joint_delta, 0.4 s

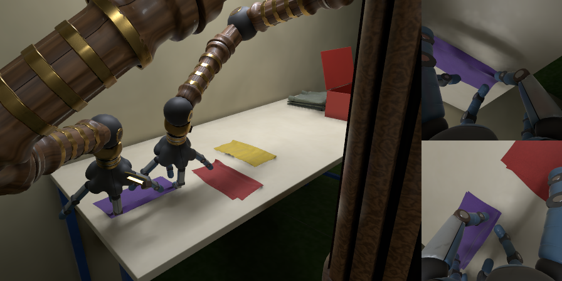R joints 4 79 -124 102 51 -73 -49, 556 85 42, 36 -10 -93, -89 25 -37, 23, tips 0 -21 179, 139 0 163, 0 21 178, -140 0 163. L joints 81 63 -122 120 36 -62 39, 558 298 42, 36 -11 -93, -89 27 -38, 25, tips 0 23 180, 140 0 162, 0 -22 179, -139 0 164. Torso joints 453. Base. Camera -215 594 533, 70 -62 -36, -68 -74 -4

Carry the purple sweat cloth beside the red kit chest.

R501503503513501490507508t500496500i507500494m500504501r494500495 L508504497514500494503506t500503499i506500496m500497500r493500494 B500500500
